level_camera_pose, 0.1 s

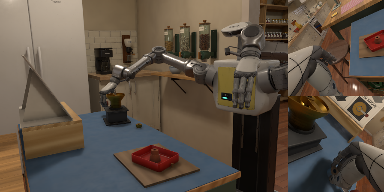R -229 335 1486, 0 100 1, -76 0 -65, 16, tips 16 34 134, 26 68 136, 7 65 135, -11 47 60. L 319 179 811, 0 100 0, 49 0 87, 104, tips 9 10 133, 25 -112 135, 6 -113 135, -11 -113 131. Base. Camera 390, -1 18 98, 100 4 0
R443584621500600501424500435016t500500500i500500500m500500500r500500500 L580545453500600500549500587104t500500500i500500500m500500500r500500500 B500500500

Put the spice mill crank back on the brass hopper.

R443581621500600501424500435001t502521493i498486495m500493497
